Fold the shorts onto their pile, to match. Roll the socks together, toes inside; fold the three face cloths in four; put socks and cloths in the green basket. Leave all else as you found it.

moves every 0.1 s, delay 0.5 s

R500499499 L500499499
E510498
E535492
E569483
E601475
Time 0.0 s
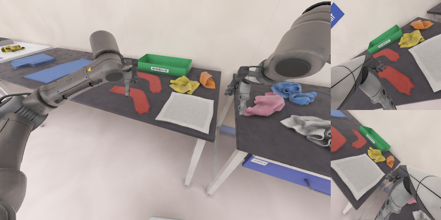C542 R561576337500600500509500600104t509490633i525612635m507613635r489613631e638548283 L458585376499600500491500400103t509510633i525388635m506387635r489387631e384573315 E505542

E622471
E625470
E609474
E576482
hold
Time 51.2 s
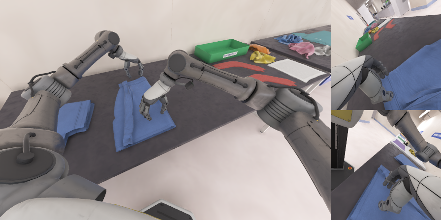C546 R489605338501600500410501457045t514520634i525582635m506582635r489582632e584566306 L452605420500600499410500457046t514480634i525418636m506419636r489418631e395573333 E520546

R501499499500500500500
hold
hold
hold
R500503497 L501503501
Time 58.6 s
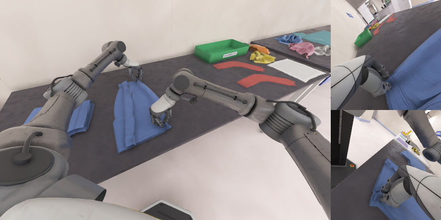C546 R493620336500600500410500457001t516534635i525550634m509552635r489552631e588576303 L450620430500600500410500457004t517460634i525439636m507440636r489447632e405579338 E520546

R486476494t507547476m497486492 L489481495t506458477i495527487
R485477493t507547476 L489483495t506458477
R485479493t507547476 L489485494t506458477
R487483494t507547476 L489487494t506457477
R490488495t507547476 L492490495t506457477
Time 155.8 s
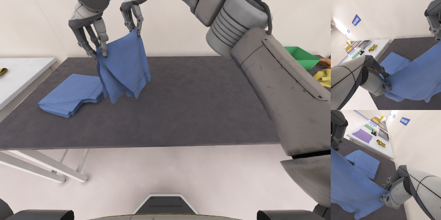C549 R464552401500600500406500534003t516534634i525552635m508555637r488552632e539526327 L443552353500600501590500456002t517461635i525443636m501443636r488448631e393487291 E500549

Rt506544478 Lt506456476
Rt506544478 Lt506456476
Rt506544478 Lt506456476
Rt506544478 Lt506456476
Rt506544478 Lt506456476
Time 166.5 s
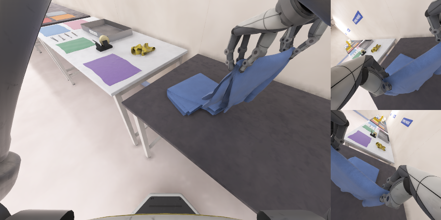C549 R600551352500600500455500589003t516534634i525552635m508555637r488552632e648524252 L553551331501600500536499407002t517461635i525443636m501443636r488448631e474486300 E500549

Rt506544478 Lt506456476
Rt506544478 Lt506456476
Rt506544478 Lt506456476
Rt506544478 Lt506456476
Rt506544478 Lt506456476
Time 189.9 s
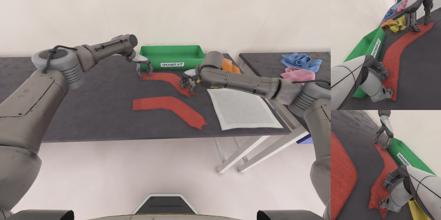C549 R529621389500600501446500584035t514525634i525576635m506576635r488578631e613570312 L465620424500600500415500447035t514475634i525424636m507424636r489423631e420555329 E500549

Lm500499500
Rm501501501
Lt500501500
Lm499499500
hold
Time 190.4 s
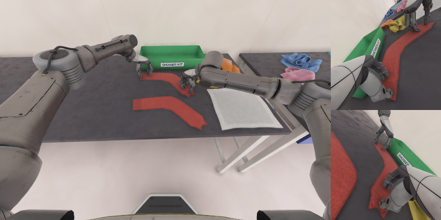C549 R529620389500600500446500584035t514524634i525576635m506576635r488578631e613570313 L465620424500600500415500448035t514475634i525423636m507424635r489423631e420555330 E500549

Rt501504500i500496500m500497500r500496500 L500501499t501496500i500504500m500503500r500503500
R499503500t501505500i500494500m499495500r500495500 L501501499t501495500i500505500m500504500r500505500
R499503501t501505500m499495500r500495500 L502501499i500505500m500504500
R499503501t501504500i500494500m500495500r500495500 L501501499t501496500i500506500m500504500r500505500
R499503501t501504500i500494500m500495500r500495500 L501501499t501496500i500505500m500504500r500505500
R499503501t501504500i500494500m500495500r500495500 L502501500i500506500m500504500r500505500
R499503501t501504500i500494500m500495500r500494500 L502501500t501496500i500506500m500504500r500505500
R499503501t501504500i500494500m500495500r500495500 L502501499t501496500i500506500m500504500r500505500
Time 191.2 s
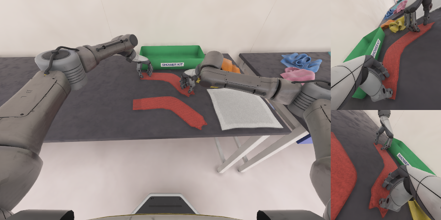C549 R529620389500600501446499584030t515527634i525573636m507574635r488575631e613570313 L465621424500600500415500448030t515473634i525426636m506426635r489425631e421555330 E500549

R499503501t501504500i500494500m500495500r500494500 L502501499i500506500m500504500r500505500
R499503501t501504500i500494500m500495500r500494500 L502501499t501496500i500506499m500504500r500505500
R499503501t501504500i500494500m500495500r500494500 L502501499t501496500i500506499m500504500r500505500
R499503501t501504500i500494499m500495500r500494500 L502501499t501496500i500505500m500504500r500505500
R498503501t501505500i500494499m500495500r500494500 L502501499t501496500i500504500m500504500r500505500
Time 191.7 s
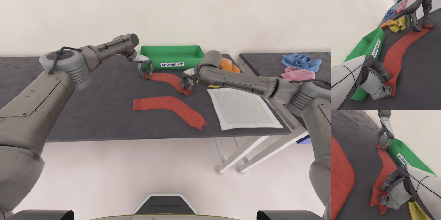C549 R528620391500600501446500584017t516533634i525565636m506566635r488567632e611570314 L467621425500600500415500448018t516467634i525434636m506432635r489433631e424556330 E500549

Rt501505500m500495500r500494500 L502501499t501496500i500504500m500504500r500505500
R499503500t501505500m500495500 Lt501495500i500505499m500504500r500505500
R499503500t500502500m500495500 Lt501494500m500504500r500505500
Rt502519494i497490496m499495497 L500501498t500498499m500504500
R500503500t504535484i494482491m499490494 L500501498i499501500m500505500
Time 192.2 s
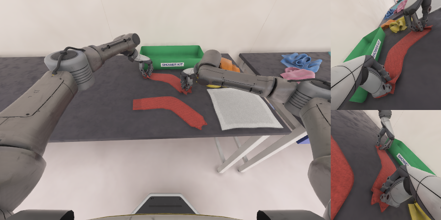C549 R527620392500600500446500584003t516538634i525555636m507559635r488558632e610570314 L468621426500600500415500448005t516462634i525443635m506438635r489441631e427556331 E500549

Rt507546475i492476487m499487492r500499500 Lm500506500
Rt506544475 Lt501496499m500503499
R500502499t506542476 Lt502480494i497510496m500503497
Rt505540477 Lt504465485i495519491m499507494
Rt505539477 Lt506455476i493525487m499512493
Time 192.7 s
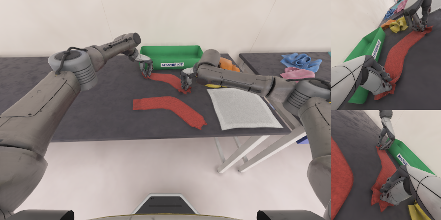C549 R527620392500600500446500584000t516539635i526553635m507554636r488552632e609570315 L468620426500600500415500448002t516461636i526445636m506442636r489447632e429556331 E500549

Rt505539477 Lt506456476
Rt505539477 Lt506456476
Rt505539477 Lt506456476
R500500499t505539477 L500498497t506456476i493526487
R500492499500501500500t505539477 L500491496t506456476
R500483498t505539477 L500483495t506456476m498514493
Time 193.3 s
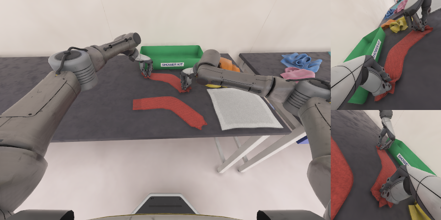C549 R527621392500600500446500584000t518546634i526554636m504552634r488551632e610570315 L468620426500600500415500448000t517460635i525445636m506444635r489449631e429556331 E500549

R501473496t505539477 L499473492t506456476
R501469493t505539477 L499468490501500500500t506456476
R501470493t505539477 L499469488t506456476
R501474493t505539477 L500474488500499500500t506456476
R502479492499499500500t505539477 L501479487500498500500t506456475e486483495
R503481490499498500500t505539477 L502481486500498500500t506456475
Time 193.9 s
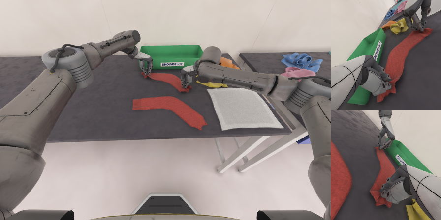C549 R527618392500600500447500585000t518546634i526554636m504551634r488551632e610568314 L469618426500600499415500448000t517460635i525445636m506444636r489449631e426554330 E500549

R506482488500497500500t505539477 L503482482500497500500t506456475
R507483486500497500500t505539477 L504483480500497500500t506456476
R508484485500497500500t505539477 L505484478500497500500t506456476
R509485483500497500500t505539477 L507485475500497499500t506456475
R512487482500497500500t505539477 L508487473500497499500t506456475
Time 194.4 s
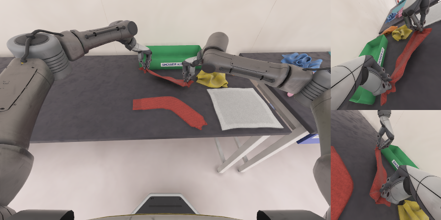C549 R528603388500600500446500584000t518546634i526554636m504551634r488551632e613561314 L469603420500600501416500446000t517460635i525445636m503446635r489449631e415544328 E500549

R513488480499497500500t505539477 L509488470499497500500t506456475e488481491
R514489478499496500500t505539477 L511490468499497500500t506456476e490481491
R516491476500496500500t505539477 L512491467500497500500t506456476e490482490
R516494477500497500500t505538477e517491482 L511494468500497500500t506456476e491486491
R514496479499498500500t505538477 L510495471t506456475e494488493
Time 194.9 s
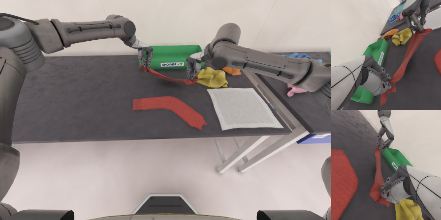C549 R531596382500600500442500581000t518546634i526554636m504551634r488551632e619556310 L471596411500600501418500442000t517460635i525445636m503446635r489449631e404535323 E500549

R511497483499498500500t505538477 L508498476499498499500t506456475
R507499488t505538477 L505500483t506456476
R504499494t505538477 L502500490t506456476
Rt505538477 Lt506456476
Rt505538477 Lt506456475
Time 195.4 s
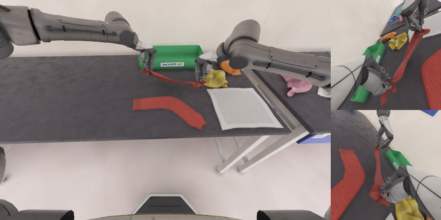C549 R540591370500600500437499577000t518546633i526554636m504551634r488551632e628551301 L478591394499600501422500437000t517460635i525445636m503446635r489449631e397524317 E500549

R499499499t505538477 Lt506456475
Rt505538477 L500499499t506456476
Rt505538477 Lt506456476
Rt505538477 L500499500t506456476
Rt505538477 Lt506456475
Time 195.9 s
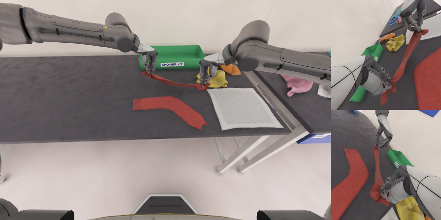C549 R543591366500600500436500577000t518546633i526554636m504551634r488551632e632549296 L480591389500600500423500436000t517460635i525445636m503446635r489449631e395521315 E500549

Rt505538477 Lt506456475
Rt505538477 Lt506456476
Rt505538477 Lt506456476
Rt505538477 Lt506456476
Rt505538477 Lt506456475
Rt505538477 Lt506456475
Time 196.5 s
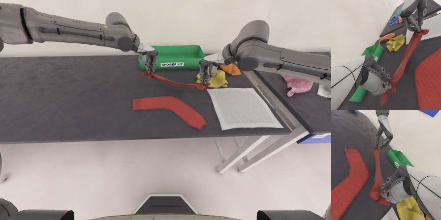C549 R543591366500600499436500577000t518546633i526554636m504551634r488551632e632549296 L480591389500600500423500436000t517460635i525445636m503446635r489449631e395521315 E500549

Rt505538477 Lt506456476
Rt505538477 Lt506456476
R498501496t505538477 L498501496t506456476
R497503492500499500500t505538477 L497503492500499500500t506456475
R496505488t505538477 L495505489t506456475
R495507486501499499500t505538477 L494507486t506456476
R493509485501499499500t505538477 L493509485500499500500t506456476
R493509485500498500500t505538477 L493510485t506456476
R494509485t505538477 L493510485t506456475
R495510484500499500500t505538477 L494510485t506456475e493502496
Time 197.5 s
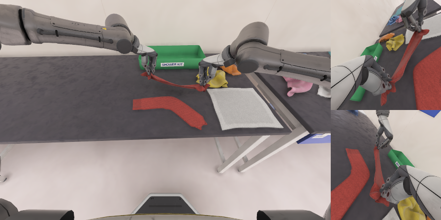C549 R542592364500600500435500576000t518546633i526554636m504551634r488551632e632550296 L479592387500600500423500436000t517460635i525445636m503446635r489449631e394521314 E500549

R495510485t505538477 L494510485500499500500t506456476
R494511485500499500500t505538477 L495510485t506456476
R494512486t505538477 L495512485t506456476
R494512487t505538477 L495512486t506456475
R495512486t505538477 L494512487t506456475
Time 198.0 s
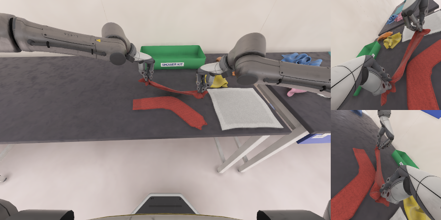C549 R539597357500600500434500575000t518546633i526554636m504551634r488551632e633552295 L476597380500600500424500435000t517460635i525445636m503446635r489449631e389523312 E500549

R495512486t505538477 L495512487499499500500t506456476
R495512486500499500500t505538477 L495512486t506456476
R495512487t505538477 L495513486t506456476
R495512488t505538477 L495512487t506456475
R495513487t505538477 L495513487t506456475
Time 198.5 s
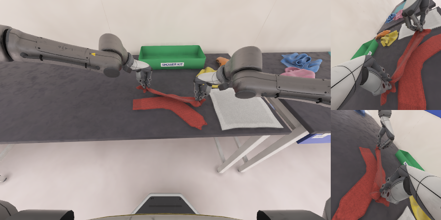C549 R537603350500600500433500574000t518546633i526554636m504551634r488551632e634557294 L473603373500600501424500434000t517460635i525445636m503446635r489449631e384525309 E500549

R495513487500499500500t505538477 L495512487t506456476
R495513487t505538477 L495513488500499500500t506456476
R495512489t505538477 L496512488t506456476
R496511490t505538477 L496512489t506456475
R497509491t505538477 L497509491t506456475
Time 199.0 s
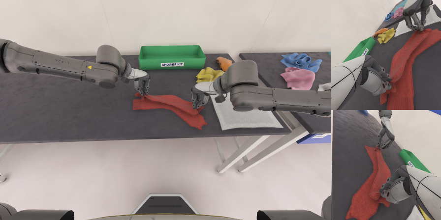C549 R534610344500600500432500574000t518546633i526554636m504551634r488551632e634562293 L471610367500600500425500434000t517460635i525445636m503446635r489449631e380530307 E500549

R498507493t505538477 L498507493t506456476
R499504496t505538477 Lt506456476
Rt505538477 L499501498t506456476
Rt505538477 Lt506456475
Rt505538477 Lt506456475
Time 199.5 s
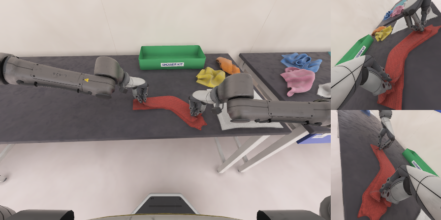C549 R532616339500600500432500573000t518546633i526554636m504551634r488551632e634568292 L469616361500600500426500433000t517460635i525445636m503446635r489449631e376536305 E500549

Rt505538478 Lt506456476
R499500499t504531483i494482491m501493495r500504500 L500500500501500500500t504464482i495520490m503509495r500495501
R499501499t500507495i498499498m502508500r500516502 L500501500t501487494i498501498m503494499r500486501
R500501498t497482501i500518501m502521502r500525500 L499501499t498511499i500482499m502480500r500477501
R501500497t496474502i499523500m502525502r500520500 L498500498t497518500i500479500m501481500r500475501
R502499497t495472502i498524499m501521501 L497500497t496523501i500477499m501481500r500485499
R502499497t498487500i499512499m501510499r500507499 L497499496t498513500i500489499m501490500r500493499
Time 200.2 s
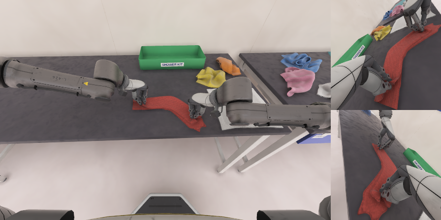C549 R532618337500600500432500573000t518546633i526554636m504551634r488551632e634570292 L468618360500600500426500433000t517460635i525445636m503446635r489449631e375538305 E500549

R502500497t500497499i499503499 L497499496t499504500i500497499m500496500e499498499
R502500497t500502500i500498500 L498499497t500499500i500501500e501497500
R502499497 L498500497
R502499497e502495499 L498500496
R501499497e501479503 L498499496
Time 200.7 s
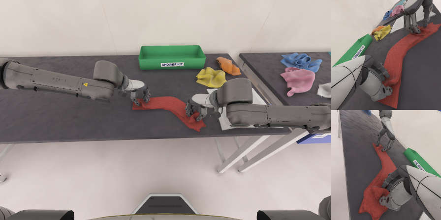C549 R532618337500600500432500573035t514525635i525576636m506576636r488575632e634570291 L468618360500600500426500433033t515474634i525424636m506425635r489422633e374538304 E500549

R502500496e503461504 L497499497
Re500451507 L497499497
R502499497m500499501e498449507 L497499497
R503499497499500500500e496459505 L497499497
R503498497e497467503 L497499497
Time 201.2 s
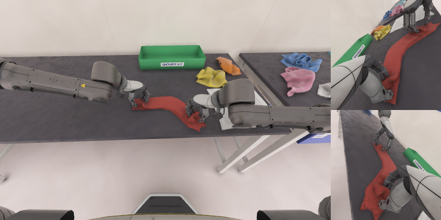C549 R533618336500600500432500573040t514522634i525579635m507579635r488580631e635569290 L466618359500600500426500433040t514478634i525421635m506421635r489421632e373537303 E500549

R501494497e492462505 L497495496
R500487498e489451505 L496486497
R500482499e486448503 L494480497
R500481499e487452500 L493479496
R501481499e486457498 L494480496
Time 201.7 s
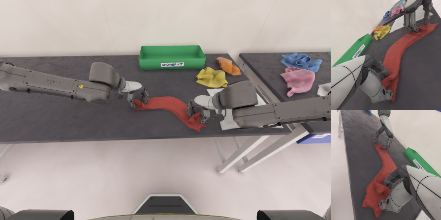C549 R534619335500600500432500573040t514523634i525579635m507579636r488580631e635548292 L465619358500600500426500433040t514477634i525421635m506421635r489421632e372538302 E500549

R501482499e486461497 L495480497
R500487499e489473498 L496485498
hold
hold
hold
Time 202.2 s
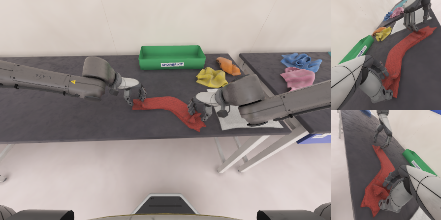C549 R535613334500600500432500573040t514523634i525579635m507578636r488580631e630525293 L462612356500600501426500433040t514477634i525421635m506421635r489421632e370532298 E500549

R500499499
hold
B498499500
B488497502
B473493504
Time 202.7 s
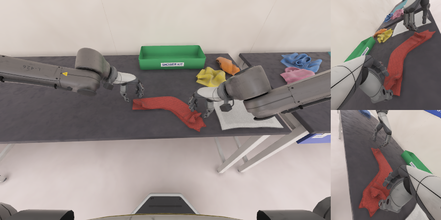C549 R535607334500600500432500573040t514523634i525579635m507578636r488580631e626514292 L461606356500600500426500433040t514477634i525421635m506421635r489421632e369528296 E500549

B459489506
B454488507
B458489506
B471493504
B487497502
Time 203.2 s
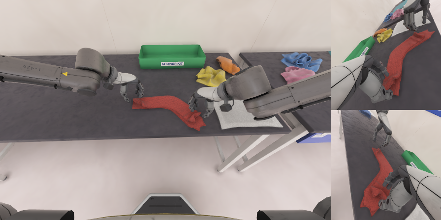C549 R535608333500600499432501573040t514523634i525579635m507578636r488580631e626514291 L461607355500600500426500433040t514477634i525421635m506421635r489421632e369527295 E500549

hold
hold
hold
hold
hold
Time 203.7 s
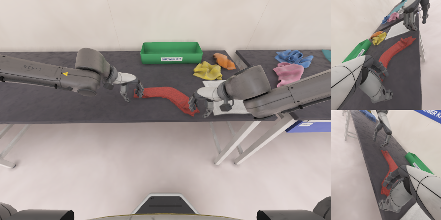C549 R534607335500600500432500573040t514523634i525579635m507578636r488580631e626514295 L460606357500600501426500433040t514477634i525421635m506421635r489421632e368528299 E500549

L500499499
hold
hold
hold
R500499499
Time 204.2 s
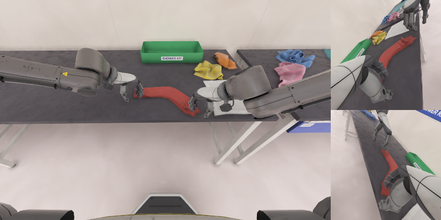C549 R535607334500600500432500573040t514523634i525579635m507578636r488580631e626514292 L461606356500600501426500433040t514477634i525421635m506421635r489421632e369528296 E500549

R498499504t500497500i500503500m500504500r500503500
R496499509500501500500t499494500i500507500m500507500r500507500
R495500514500502500500t499492500i500509500m500509500r500508500
R494500517
R494500516500502500500
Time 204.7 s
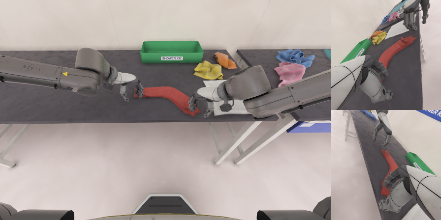C549 R535607334500600500432500573040t514523634i525579635m507578636r488580631e626514292 L461606356500600500426500433040t514477634i525421635m506421635r489421632e369528296 E500549

R494499515501502500500
R495499514501502500500
R495500513501502500500
R496500512
R496501510500502501500
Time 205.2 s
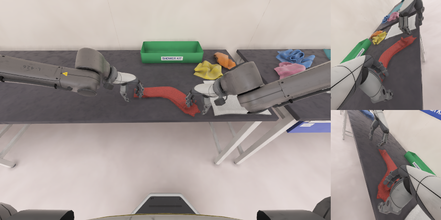C549 R532608341500600499433501574056t513515634i525587635m507587636r488588631e623514295 L461606356500600500426500433040t514477634i525421635m506421635r489421632e369528296 E500549

R496502508
R497505507501501500500
R498509507501501500500
R498513506500501500500e495510510
R498515504500501500500e493512511
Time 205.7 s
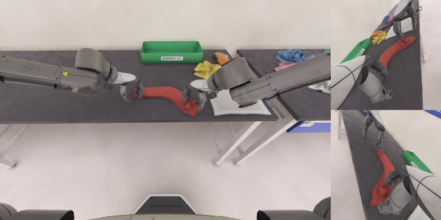C549 R530608348500600500436500576057t513515634i525588635m507588636r488588631e619514300 L461606356500600500426500433040t514477634i525421635m506421635r489421632e369528296 E500549

R498515503
R499512501
R499508500
R500503500
R500501499
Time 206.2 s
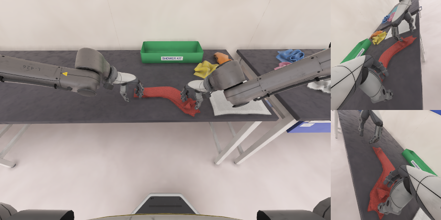C549 R528613352500600500437500578057t513514634i525588635m507588636r488588631e616517304 L461606356500600500426500433040t514477634i525421635m506421635r489421632e369527295 E500549

hold
hold
hold
R500500499
R500501499
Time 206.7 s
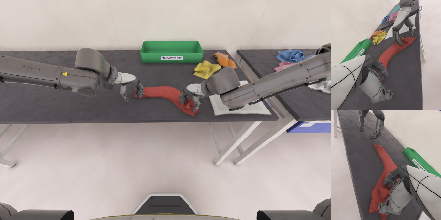C549 R527617353500600500438500578057t513514634i525588635m507588636r488588631e616522307 L461606356500600500426500433040t514477634i525421635m506421635r489421632e369528295 E500549

R500502499
R500502499
R500502499
hold
R501502499
R501502499
R500503499
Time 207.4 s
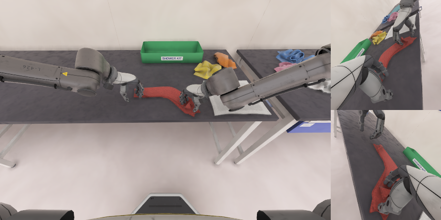C549 R527618353500600500438500578057t513514634i525588635m507588636r488588631e616523307 L461606356500600500426500433040t514477634i525421635m506421635r489421632e369528295 E500549

R500502499
R500502499m499500500
hold
hold
R501502499
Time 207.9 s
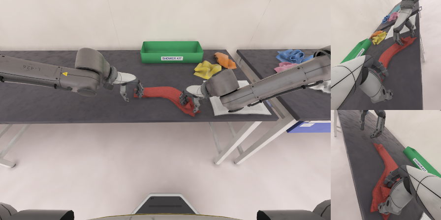C549 R528620353500600500438500578057t513514634i525588635m507588636r488588631e616524307 L461606356500600500426500433040t514477634i525421635m506421635r489421632e369528296 E500549

Ri501500500
Rm500501500
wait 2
Rt501503500i500497501m500497501r500497500
R500501500t501505500i500495500m500496501r500495500
R499501501m500496500
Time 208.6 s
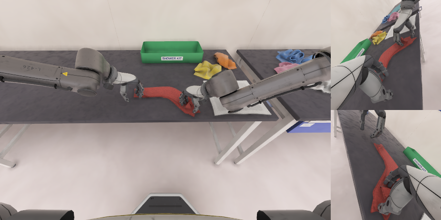C549 R527620353500600501437499578057t513514634i525587635m506587635r488588631e616525308 L461606356500600500426500433040t514477634i525421635m506421635r489421632e369528296 E500549

R499502501t501504500i500495500m500495500r500495500
R499502500t501504500i500495500m500495500r500495500
R499501500t501504500i500495500r500495500
R499502501t501504500i500495500m500495500r500495500
R499502501t501504500i500495500m500495500r500495500
R499502500t501504500i500495500r500495500
R499502500t501504500i500495500m500496500r500495500
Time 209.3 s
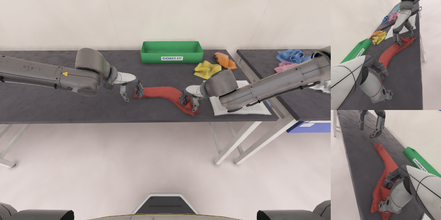C549 R527620354500600501438499578047t513519634i525582635m507583635r488582631e616525308 L461606356500600500426500433040t514477634i525421635m506421635r489421632e369528296 E500549

R499502501t501504500i500495500m500496500r500495500
R499502501t501504500i500495500m500496500r500495500
Rt501504500i500495500m500496501r500495500
R499502500t501504500i500495500m500496501r500495500
R499502501t501504500i500495500m500496500r500495500
